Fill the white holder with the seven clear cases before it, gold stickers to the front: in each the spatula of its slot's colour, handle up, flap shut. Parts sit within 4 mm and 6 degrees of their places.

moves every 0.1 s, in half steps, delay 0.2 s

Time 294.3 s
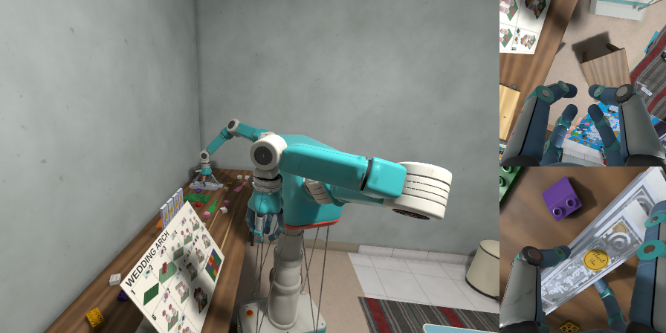C519 R428663629500600500513500599042t500472623i590500614m500528623r410500614e480559618 L512581374500600500541500591023t500518623i518500623m500482623r482500623e579538350

Rt500496500m500504500r501500501
Rt500495500i502500499m500505500r500500501
Ri504500497r497500498
Rt500498500i504500497r496500496
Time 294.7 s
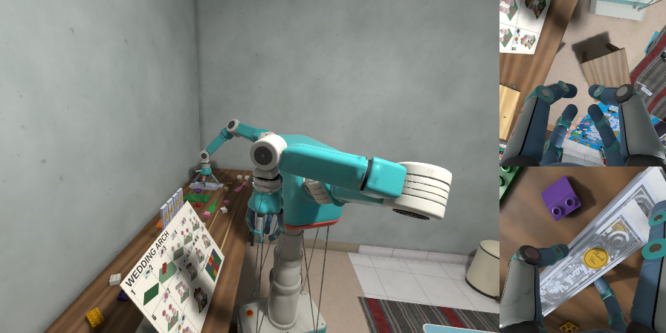C519 R428663629500600500513500599048t500469623i590500613m500531624r410500613e480559618 L512581374500600500541500591023t500518623i518500623m500482623r482500623e579538350

Ri503500497
Ri503500497
Rr498500498
R500496500i503500497
R498494501
R494486502
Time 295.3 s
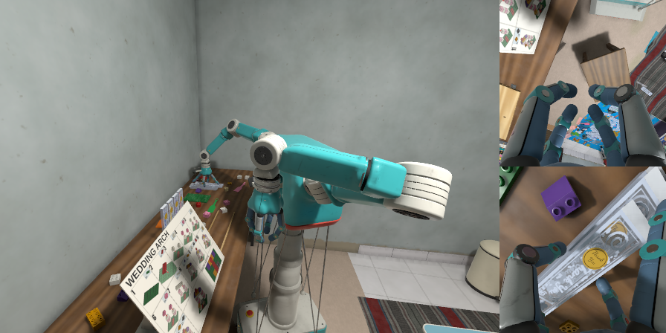C519 R428663629500600500513500599054t500466623i593500612m500534624r409500613e480559618 L511581374500600500541500591023t500518623i518500623m500482623r482500623e579538350

R482482503
R462486504
R447494504
R442498508
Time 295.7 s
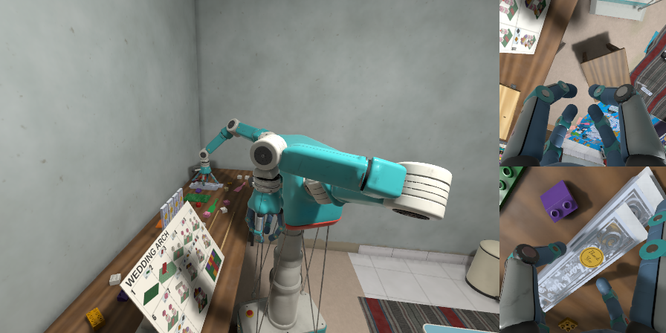C519 R426661629500600500513500599054t500466623i593500612m500534624r410500614e480559617 L512581374500600500541500591023t500518623i518500623m500482623r482500623e579538350

R448502508
R468512505
R488518501
R498510501
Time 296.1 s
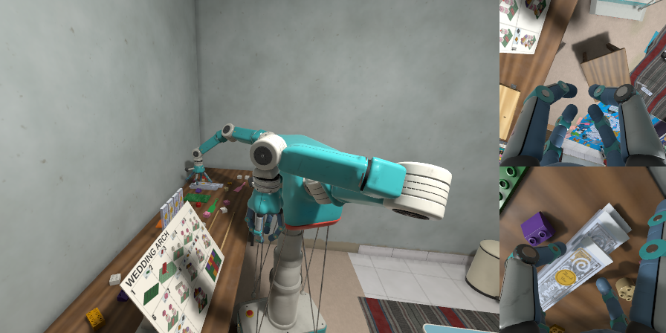C519 R414660631500600500513500599054t500466623i593500612m500534624r410500614e472567611 L511581374500600500541500591023t500518623i518500623m500482623r482500623e579538350

Rr496500496
Rr495500496
hold
Rt500505500m500494500r494500495
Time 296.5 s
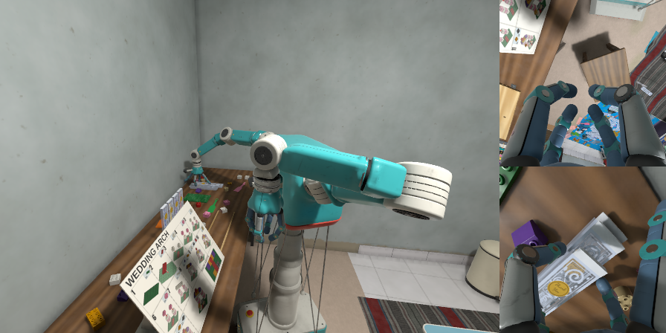C519 R412663631500600500513500599054t500466623i593500612m500534624r410500614e470571609 L512581374500600500541500591023t500518623i518500623m500482623r482500623e579538350

hold
Rt500505500m500494500r498500498
Rt500505500m500494500
Rt500505500m500494500
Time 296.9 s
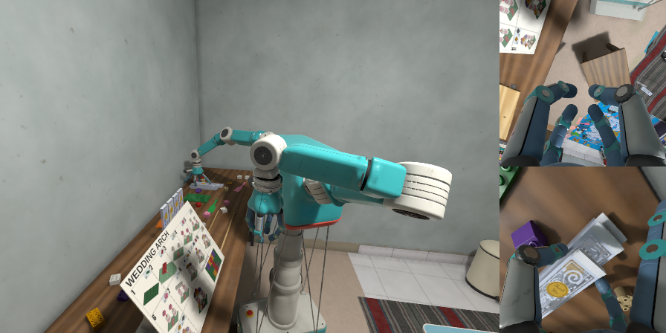C519 R412663631500600500513500599048t500469623i593500612m500530624r404500609e470571609 L511581374500600500541500591023t500518623i518500623m500482623r482500623e579538350

Rt500502499i503500497m500497499
R502490499t500501499i503500498r501500501
R504468501i502500498r502500502
R508438500
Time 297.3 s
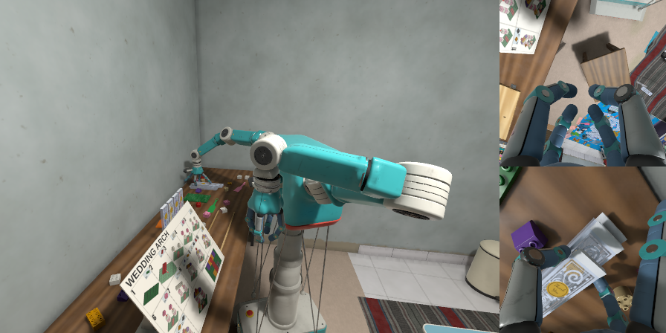C519 R412663631500600500513500599042t500472624i593500612m500528624r404500608e470571609 L511581374500600500541500591023t500518623i518500623m500482623r482500623e579538350

R514406498
R522386498i499500501
R534380497501500504500
R542380495502500506500
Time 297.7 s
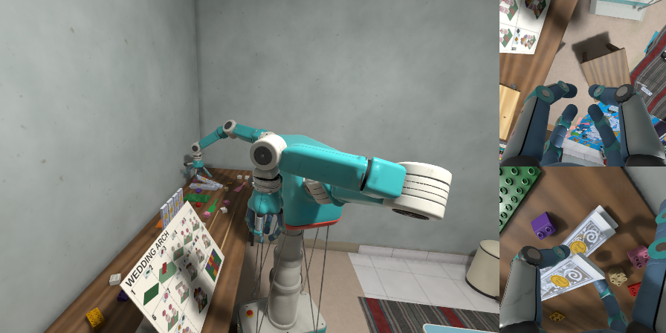C519 R414648631499600500513500599043t500471623i594500610m500527623r406500610e475561613 L511581374500600500541500591023t500518623i518500623m500482623r482500623e579538350

R548382495500500506500
R549386491500500506500
R547394481500500506500
R538408463500500506500
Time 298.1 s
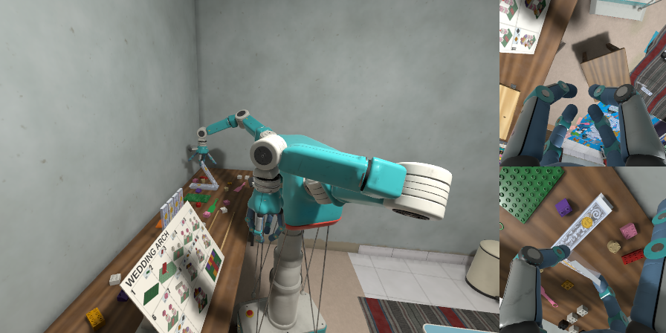C519 R423622629495600501513500599043t500471623i593500611m500527623r406500610e492546622 L512581374500600500541500591023t500518623i518500623m500482623r482500623e579538350

R520436428501500504500
R505458397501500502500
R496470381501500502500
R496472379499500502500
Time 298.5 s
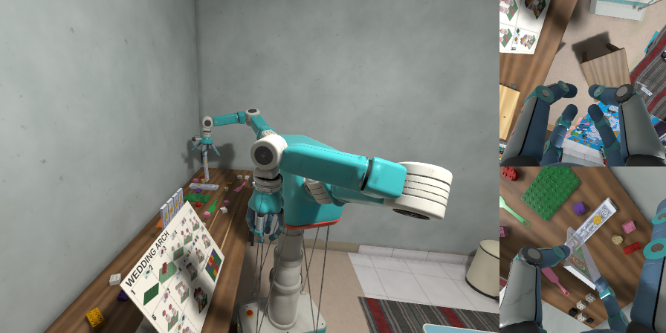C519 R429605618490600502513500599043t500471623i593500611m500527623r406500610e506543627 L512581374500600500541500591023t500518623i518500623m500482623r482500623e579538350

R497474376499500502500
R498474378e453478473
R497474376499500502500e449468464
R497472376499500504500e445468457
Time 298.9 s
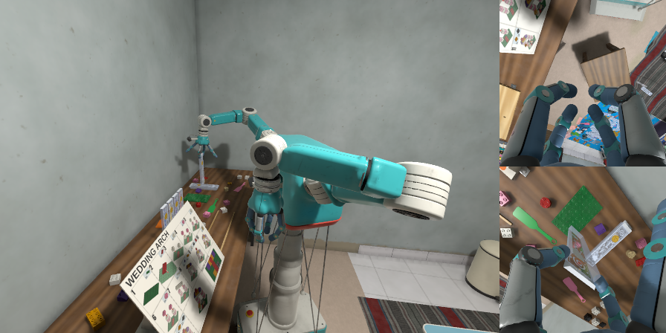C519 R428599591488599502513500599043t500471623i593500611m500527623r406500610e500541624 L512581374500600500541500591023t500518623i518500623m500482623r482500623e579538350

R498472378
R496474379501500502500
R495476377
R497480376499500502500
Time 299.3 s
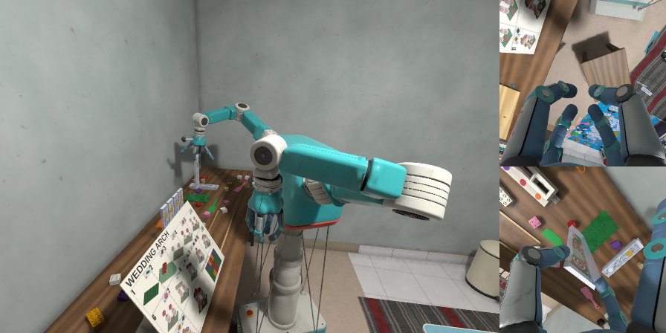C519 R427594564486599502513500599043t500471623i593500611m500527623r406500610e488534615 L512581374500600500541500591023t500518623i518500623m500482623r482500623e579538350

R498486378499500504500
R498490378e445474411
R497496376499500502500e449476404
R499500374499500502500e454484399
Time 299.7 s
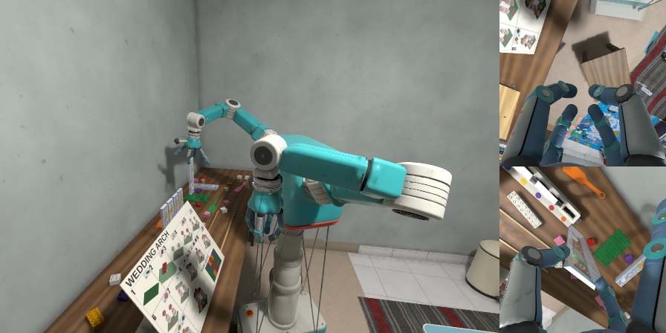C519 R426591537484599503513499599043t500471623i593500611m500527623r406500610e474529600 L512581374500600500541500591023t500518623i518500623m500482623r482500623e579538350

R497500374499500504500e458492393
R497500376e466496389
R497502376499500504500
R497502376
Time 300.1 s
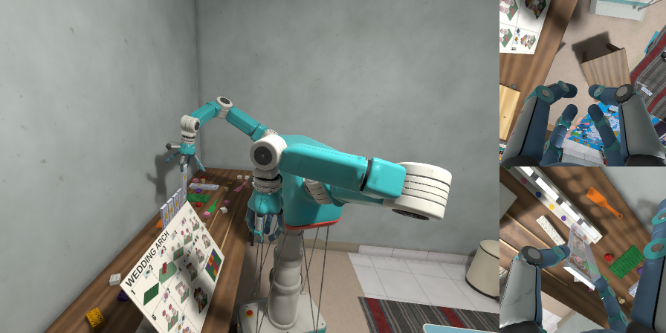C519 R425591510482598503513500599043t500471623i593500611m500527623r406500610e463525577 L511581374500600500541500591023t500518623i518500623m500482623r482500623e579538350

R497502376
R499502376501498504500
R498502378
R499500388499500504500
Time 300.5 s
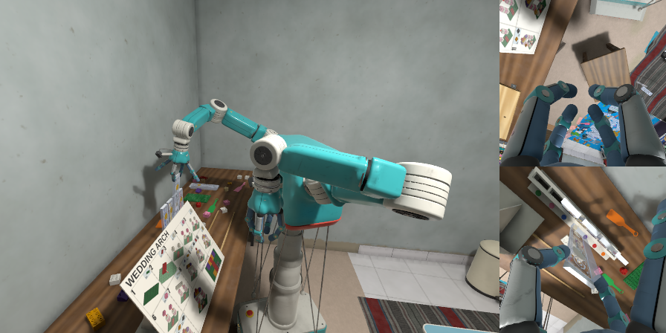C519 R423592482480598503513500599043t500471623i593500611m500527623r406500610e458527552 L511581374500600500541500591023t500518623i518500623m500482623r482500623e579538350

R499500413
R499500444
R501498473
hold
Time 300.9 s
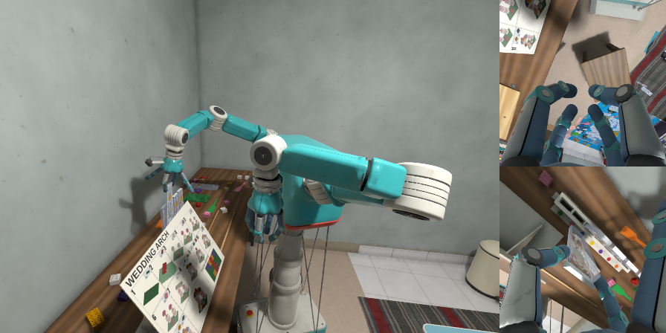C519 R423593460478598503513500599043t500471623i593500611m500527623r406500610e460533528 L511582374500600500541500591023t500518623i518500623m500482623r482500623e579538350

hold
hold
Rt500504499m500495498
Rt500505499i498500501m500494498r502500502
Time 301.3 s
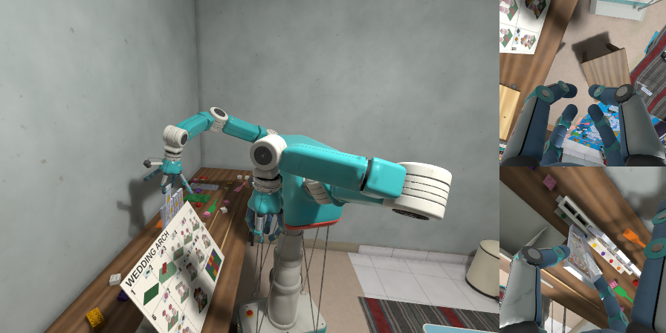C519 R423593458478598503513500599043t500471623i593500611m500527623r406500610e461534524 L511581374500600500541500591023t500518623i518500623m500482623r482500623e579538350

Ri497500502r503500502
Ri496500503r503500503
Ri495500504m500494498
Ri495500504r504500503
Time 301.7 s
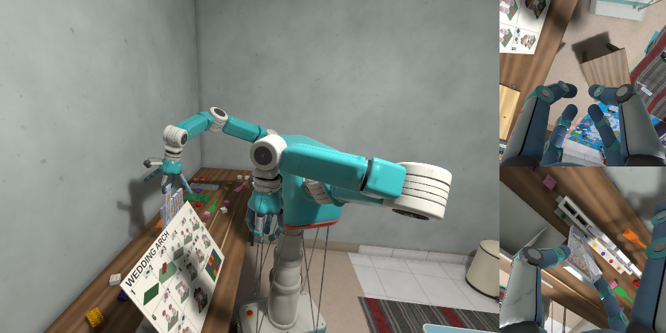C519 R423593458478597503513500599041t500472623i591500613m500527623r408500612e461534524 L511581374500600500541500591023t500518623i518500623m500482623r482500623e579538350

R501496504497498488500
R501494504496498478500i499500501r503500502
R499496504498500484500
Rt500505498i502500499r502500501
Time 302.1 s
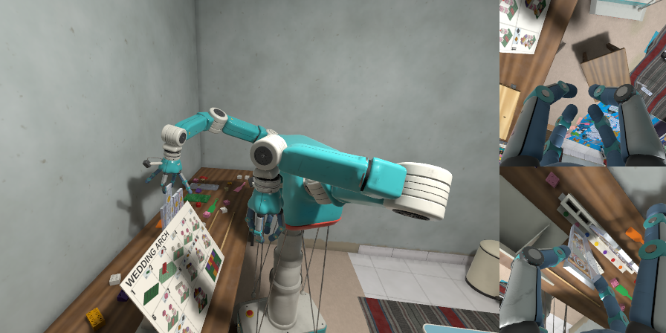C519 R423593459484599501512501599041t500472623i586500617m500527623r412500615e461535524 L512581374500600500541500591023t500518623i518500623m500482623r482500623e579538350

Ri503500498r502500501
hold
R498500501
R486514502t500504499r501500501
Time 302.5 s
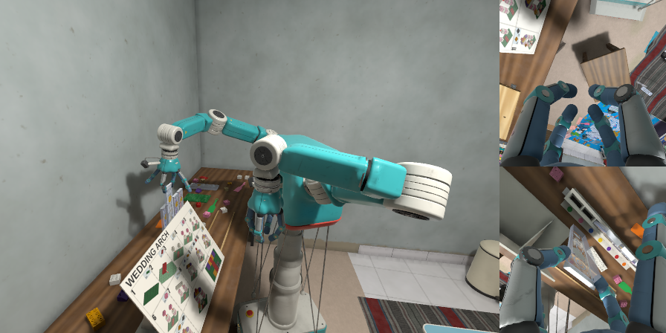C519 R423593459488599501512501599041t500473623i588500615m500527623r414500616e460536524 L512581374500600500541500591023t500518623i518500623m500482623r482500623e579538350

R473530501502500499500
R457546501
R449556502504500499500
R453552502
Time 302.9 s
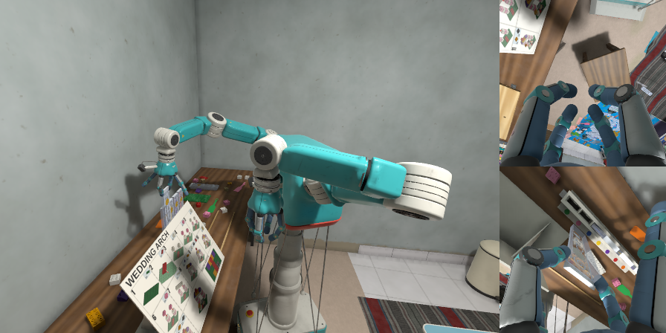C519 R419597459489599501512500599041t500472623i590500614m500527623r415500617e460539523 L511581374500600500541500591023t500518623i518500623m500482623r482500623e579538350

R467538501
R484526500500500500500
R496520501
R500518500
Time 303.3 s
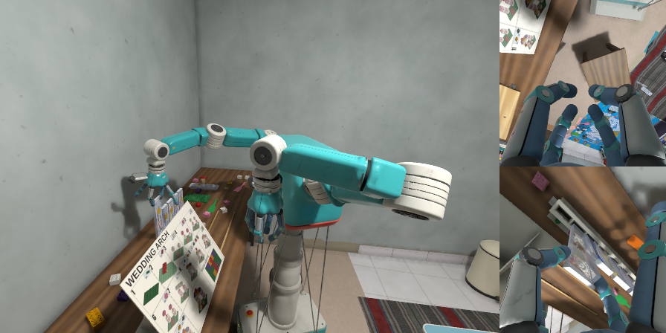C519 R410608459490599503512498599041t500472623i590500614m500527623r415500617e461551515 L511581374500600500541500591023t500518623i518500623m500482623r482500623e579538350

R500520500
R502526499
R502532501
R502534501
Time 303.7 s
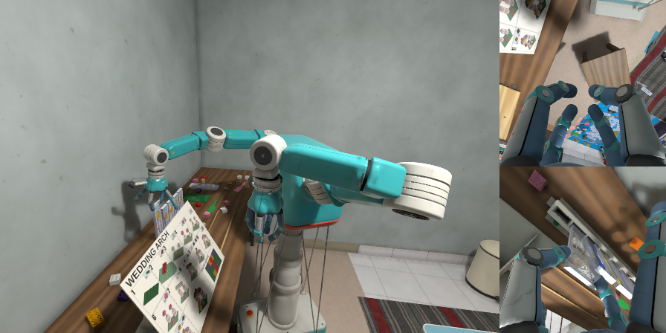C519 R409613459490599503512498599041t500472623i590500614m500527623r415500617e461555514 L511581374500600500541500591023t500518623i518500623m500482623r482500623e579538350

R501532502
R501524502498500501500
R501516504
R502506506498500501500
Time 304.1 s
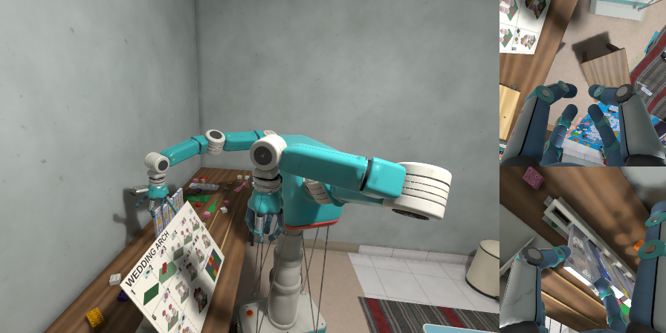C519 R409621460490599503512498599041t500472623i590500614m500527623r415500617e460558514 L511581374500600500541500591023t500518623i518500623m500482623r482500623e579538350

hold
hold
hold
hold
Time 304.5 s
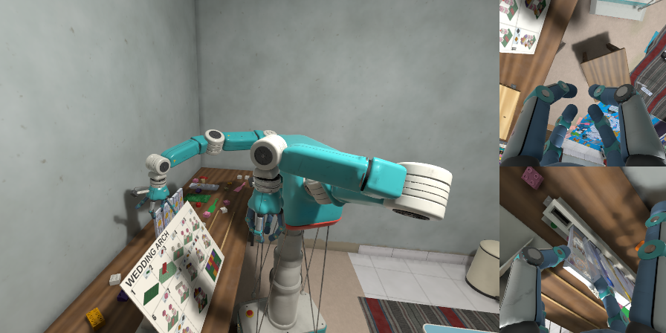C519 R409622460489599502512499599041t500472623i590500614m500527623r415500617e459559516 L512581374500600500541500591023t500518623i518500623m500482623r482500623e579538350

R500498500
hold
hold
R502498501
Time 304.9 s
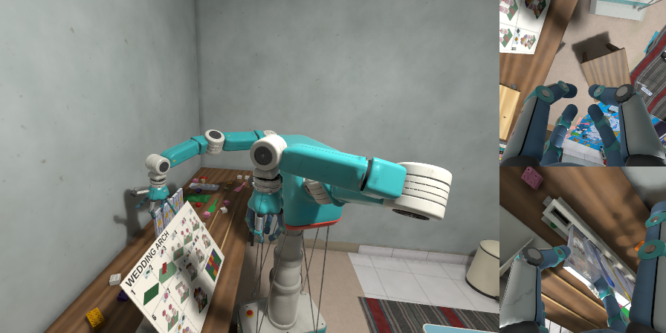C519 R409622460489599502512499599041t500472623i590500614m500527623r415500617e459559516 L511582374500600500541500591023t500518623i518500623m500482623r482500623e579538350

hold
R500498500
hold
hold
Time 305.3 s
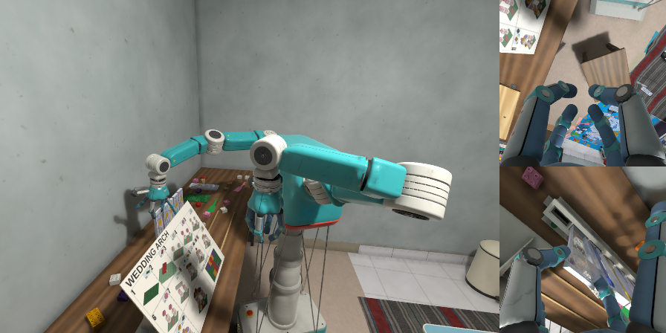C519 R409622460489599502512499599041t500472623i590500614m500527623r415500617e459559516 L511581374500600500541500591023t500518623i518500623m500482623r482500623e579538350

hold
Rt500503499m500497500
R502500501t500501500m500499500
Rt500499500m500501500
Rt500497500m500503500
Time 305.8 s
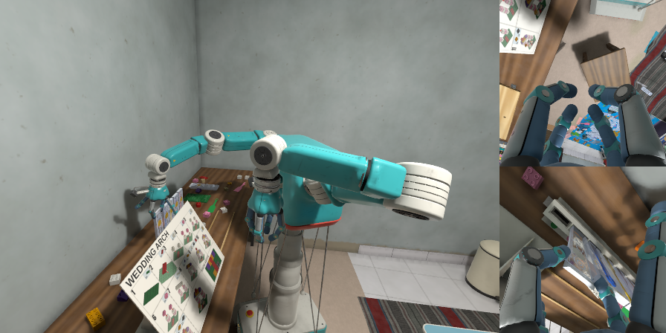C519 R409622460489599502512499599041t500472623i590500614m500527623r415500617e459559516 L511581374500600500541500591023t500518623i518500623m500482623r482500623e579538350

Rt500496500m500504500
Rm500505500
Rm500505500
Rm500506500
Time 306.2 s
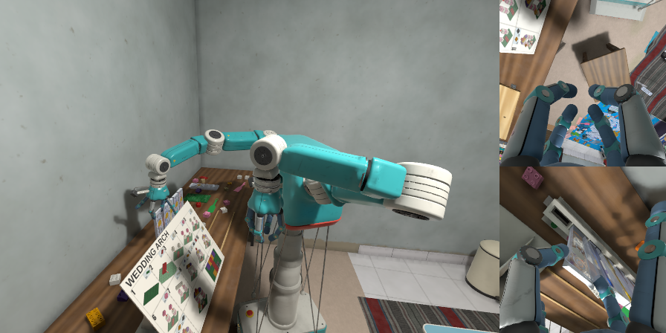C519 R410622460489599502512499599045t500469623i590500614m500528623r415500617e459559516 L511581374500600500541500591023t500518623i518500623m500482623r482500623e579538350

R501500502
Rm500506501
Rm500506501
Rm500507501
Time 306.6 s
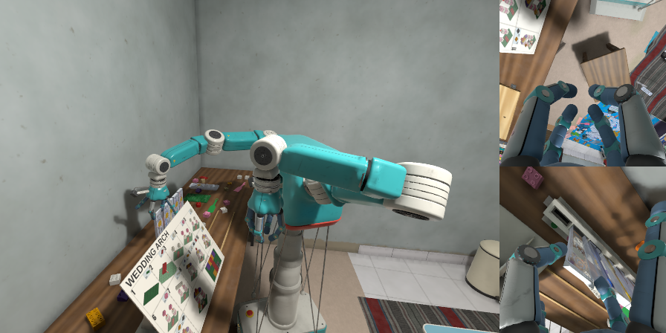C519 R410622460489599502512499599048t500467623i590500614m500529622r415500617e459559516 L511582374500600500541500591023t500518623i518500623m500482623r482500623e579538350

R499488502
R497464503m500507501
R494444502m500506501
R494438502i502500499m500501501r497500498
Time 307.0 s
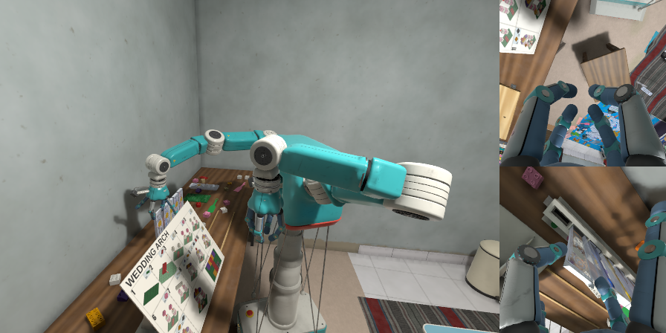C519 R409621460490599502512499599051t500467623i590500614m500531622r415500617e459558516 L511582374500600500541500591023t500518623i518500623m500482623r482500623e579538350

R496450499i504500497m500498500r493500495
R498474501m500497500r491500493
Rr492500494
Ri504500497m500498500r494500495
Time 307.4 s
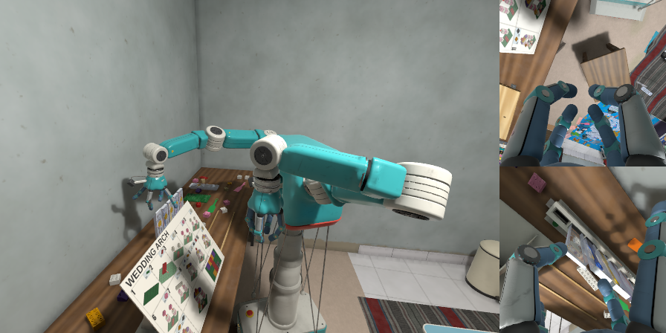C519 R408610460489599502512500599055t500467623i590500614m500536623r413500616e460554515 L511581374500600500541500591023t500518623i518500623m500482623r482500623e579538350

Ri503500497
Ri503500497
Rt500498500i503500497m500502500r498500498
Rt500488503i502500498m500511503
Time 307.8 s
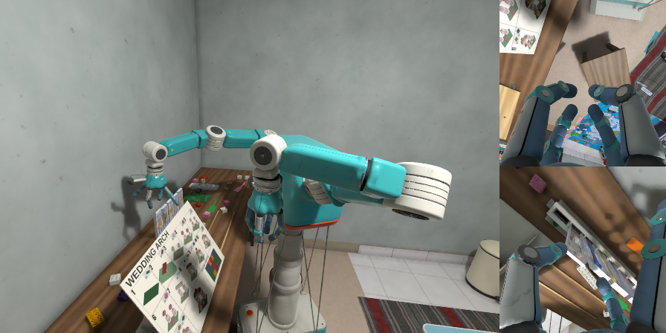C519 R408610460489599502512500599053t500467623i594500611m500533623r405500610e461553515 L511581374500600500541500591023t500518623i518500623m500482623r482500623e579538350

Rt500476503m500526503
Rt500465500m500534500
Ri502500498m500530497
hold
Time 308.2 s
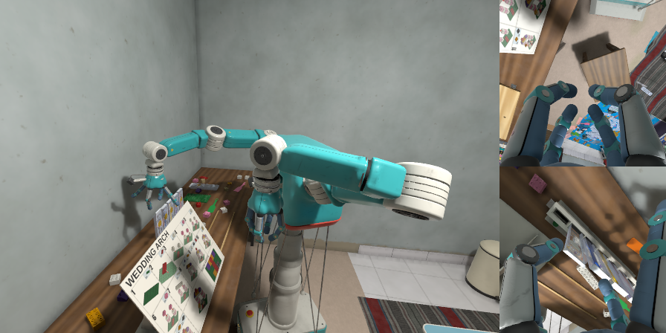C519 R408610460489599502512500599072t500457626i593500612m500542626r406500610e461553515 L511581374500600500541500591023t500518623i518500623m500482623r482500623e579538350

Rt500491498i502500498
Rt500495498i505500496
Rt500497499
Rt500500499
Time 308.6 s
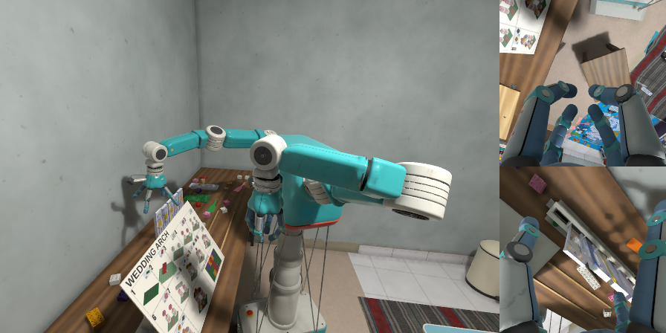C519 R408610460489599502512500599126t500429624i591500613m500571623r405500610e461553515 L511581374500600500541500591023t500518623i518500623m500482623r482500623e579538350

hold
R504496514500504500500t500509500m500491500r499500499
R511496539500512500500t500513500i501500499m500488500
R516496568498520501500t500512500m500488500
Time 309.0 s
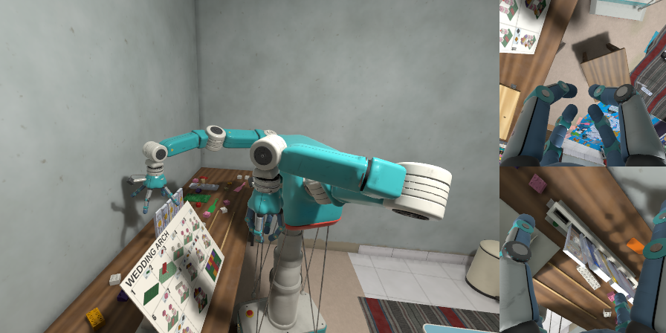C519 R408610460489599502512500599126t500427623i595500609m500572623r405500610e461553515 L511581374500600500541500591023t500518623i518500623m500482623r482500623e579538350

R523496591498526499500t500509500m500489500
R529496606499530496500t500507500m500489500r498500498
R531496614499532496500m500489500
R531496622499534496500t500505500m500489500
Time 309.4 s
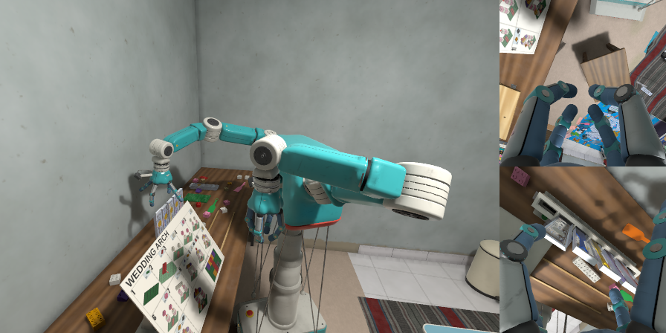C519 R411610474490599502526500597105t500440623i595500610m500559623r406500610e454545534 L511581374500600500541500591023t500518623i518500623m500482623r482500623e579538350

R532496626499534498500t500506500m500489498e512464619
R532498626499536498500t500507500m500488495e521470615
R534498623499536496500t500508500m500488492e528478611
R531498622499536496500t500508499m500487489
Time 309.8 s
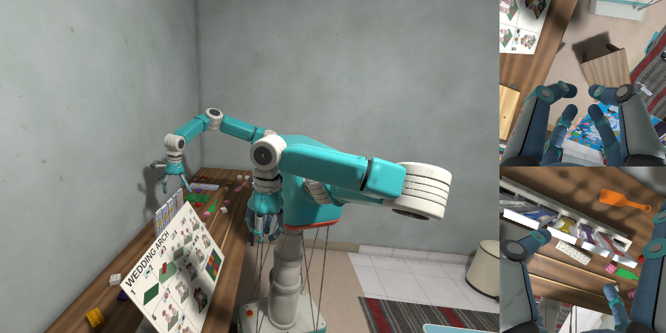C519 R417609500492600504549501587086t500447623i595500610m500546623r406500611e454537561 L511581374500600500541500591023t500518623i518500623m500482623r482500623e579538350

R530496625499536496500t500508497m500489492
R530496625499534498500t500509495m500489495
R532498624499534498500t500510492m500490498
R534502623499536498500t500512490m500494499
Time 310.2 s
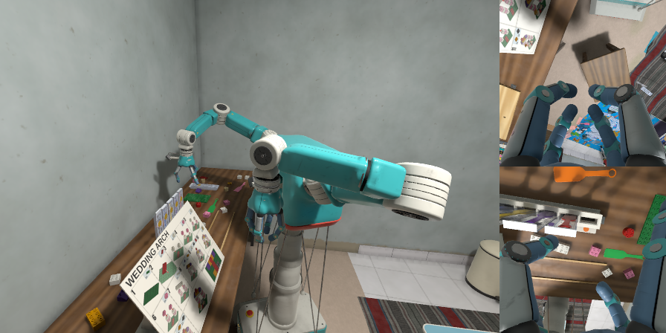C519 R424609527495600504571501570061t500457622i595500610m500531613r406500611e462534585 L511581374500600500541500591023t500518623i518500623m500482623r482500623e579538350

R539508620499536498500t500511493m500495500
R546516614498536499500t500508496m500495500e576512581
R552526608498536499500t500506499
R558532605498534499500t500505499
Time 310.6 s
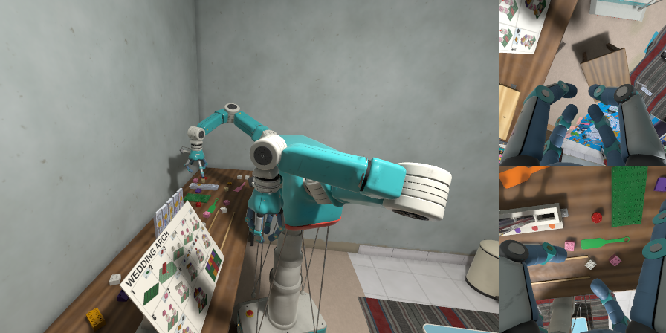C519 R432610554497600504587501549039t500470612i595500610m500522611r406500611e476535606 L511581374500600500541500591023t500518623i518500623m500482623r482500623e579538350

R563540601498534499500t500505500
R564544599498536501500t500503499m500499499
R566544598500536500500t500504498i500500499m500494497r499500499
R567544600500536500500t500503500i501500499m500500501r498500498
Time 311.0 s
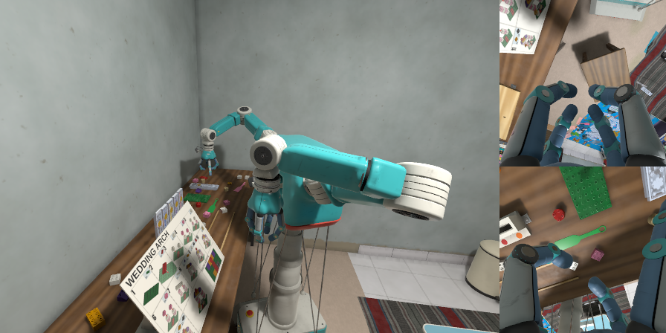C519 R445618577499600502597501524028t500477611i595500610m500518611r406500611e496541622 L511581374500600500541500591023t500518623i518500623m500482623r482500623e579538350

R567544600498536501500t500503499i501500499m500496498
R567544600498536501500t500499501m500503501e602524518
R567544600498534501500t500501501i503500497m500502501r497500497
R566546598498534499500e574496498
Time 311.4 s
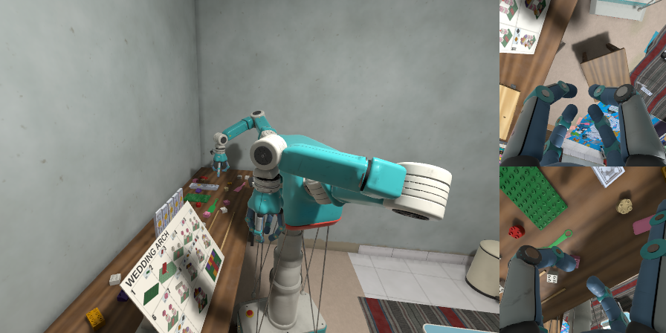C519 R459628598499600501600501496022t500481610i594500611m500516610r406500611e519546630 L512581374500600500541500591023t500518623i518500623m500482623r482500623e579538350

R566546598498536499500e554474492
R564544597498536501500i503500497r498500498e534464489
R566544598498536501500e509460487
R566544598498534501500e494468491
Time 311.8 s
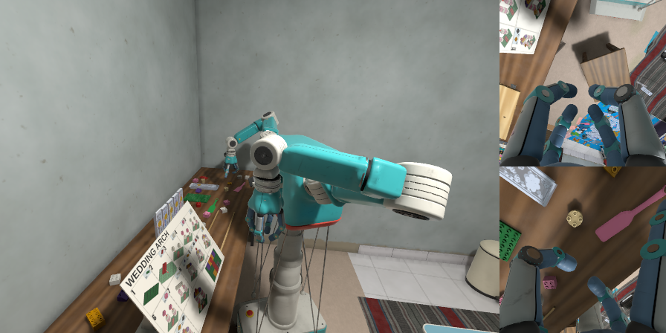C519 R474638620499600500595501470023t500482611i594500611m500518611r407500611e536546630 L512581374500600500541500591023t500518623i518500623m500482623r482500623e579538350

R564542597498534501500r498500498e478478496
R558540592498532501500e466488499
R547532572500526500500r498500498e467498501
R532520547500518500500r498500498e476502502
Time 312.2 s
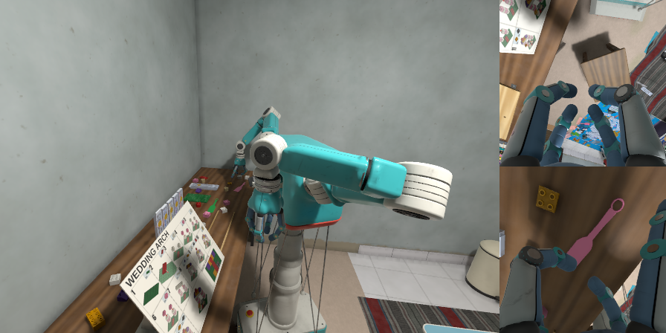C519 R489648641498600498584500446022t500482611i594500611m500518611r407500612e535539628 L512581374500600500541500591023t500518623i518500623m500482623r482500623e579538350

R516508522r498500498e486502502
Rr498500498
hold
hold
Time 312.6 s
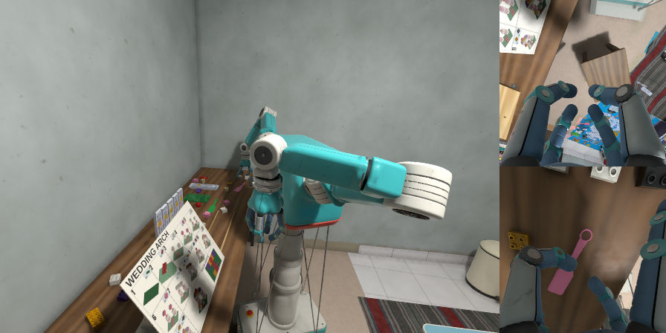C519 R496653652498600498575500434022t500482611i594500611m500518611r409500613e530540629 L512581374500600500541500591023t500518623i518500623m500482623r482500623e579538350

Rr496500497
hold
R499498498
Rr497500497
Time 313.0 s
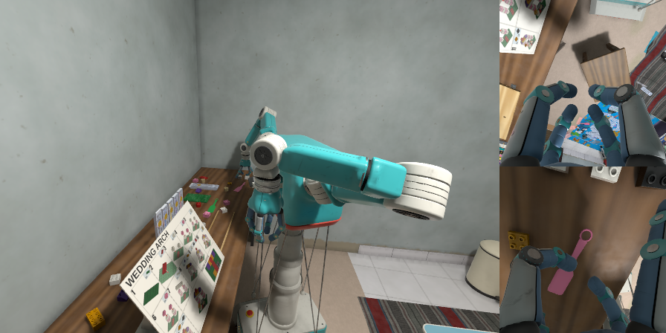C519 R496653652498600498576500435022t500482611i594500611m500518611r409500613e530540629 L512581374500600500541500591023t500518623i518500623m500482623r482500623e579538350

R499498498r497500497
Rr497500497
Rr498500498
hold
R500512500
R498534499r498500498e460514505
